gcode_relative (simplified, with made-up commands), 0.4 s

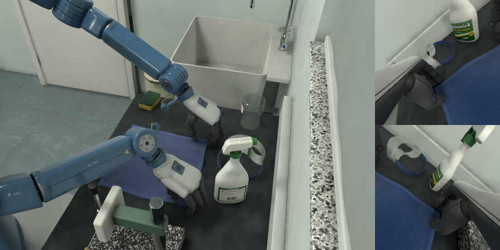R 515 -522 842, -1 2 -100, 69 -72 -2, 40, tips 21 35 177, 29 97 178, 6 97 178, -18 98 173, -39 100 155. L 711 -327 844, -2 1 -100, -69 73 2, 39, tips 22 -36 176, 29 -97 178, 6 -97 178, -17 -98 173, -39 -101 155. Camera 184 -1111 1775, 37 64 -67, 86 -51 0

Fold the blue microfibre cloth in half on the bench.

T1 G91 G1 X0.1 Y-0.5 Z-3.2 A0.0 B0.0 C0.0 S41.2
T2 G91 G1 X0.1 Y0.2 Z-2.9 A0.0 B0.0 C0.0 S39.4
